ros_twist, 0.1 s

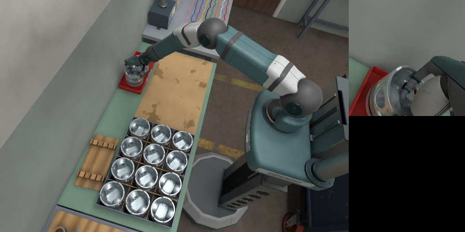R 700 -260 120, -4 -6 -100, 95 -31 -3, 59, tips 16 7 125, 20 48 120, 5 115 123. Base. Camera 391 491 1069, 3 -51 -86, -96 -27 12

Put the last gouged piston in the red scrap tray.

twist: {linear: {x: 0.006, y: -0.006, z: -0.022}, angular: {x: 0.00, y: 0.00, z: 0.00}}
gripper: {position: 0.044}
thumb: {thumb_x: 0.000, thumb_y: 0.000, thumb_z: 0.000}
index: {index_x: 0.000, index_y: 0.000, index_z: 0.000}
middle: {middle_x: 0.000, middle_y: 0.000, middle_z: 0.000}
cmd_vel: {linear: {x: 0.000, y: 0.000}, angular: {z: 0.00}}
